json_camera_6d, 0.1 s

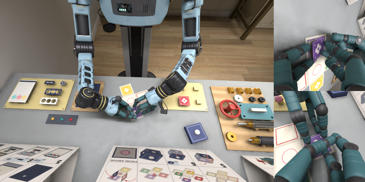R -27 98 650, 81 32 49, -4 86 -50, 0, tips 19 23 123, 19 33 139, -19 12 139, -19 -13 139. L 12 89 660, -67 57 48, -66 -15 -74, 28, tips 19 20 131, 19 -25 130, -19 -20 131, -19 20 131. Base. Camera 1445, 0 -50 -87
{"right": {"position": [-0.027, 0.098, 0.650], "rotation": [0.582, -0.391, -0.713, -0.039, 0.862, -0.505], "gripper": 0.000, "thumb": [0.019, 0.023, 0.123], "index": [0.019, 0.033, 0.139], "middle": [-0.019, 0.012, 0.139], "ring": [-0.019, -0.013, 0.139]}, "left": {"position": [0.012, 0.089, 0.660], "rotation": [0.352, 0.807, -0.474, -0.658, -0.146, -0.738], "gripper": 0.028, "thumb": [0.019, 0.020, 0.131], "index": [0.019, -0.025, 0.130], "middle": [-0.019, -0.020, 0.131], "ring": [-0.019, 0.020, 0.131]}, "base": [0.000, 0.000, 0.000]}

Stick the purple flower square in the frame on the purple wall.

{"right": {"position": [-0.028, 0.100, 0.655], "rotation": [0.587, -0.387, -0.711, -0.037, 0.864, -0.502], "gripper": 0.000, "thumb": [0.019, 0.029, 0.119], "index": [0.019, 0.021, 0.138], "middle": [-0.019, 0.005, 0.137], "ring": [-0.019, -0.007, 0.138]}, "left": {"position": [0.026, 0.083, 0.657], "rotation": [0.344, 0.808, -0.479, -0.666, -0.149, -0.730], "gripper": 0.023, "thumb": [0.019, 0.016, 0.131], "index": [0.019, -0.018, 0.131], "middle": [-0.019, -0.016, 0.131], "ring": [-0.019, 0.016, 0.131]}, "base": [0.000, 0.000, 0.000]}
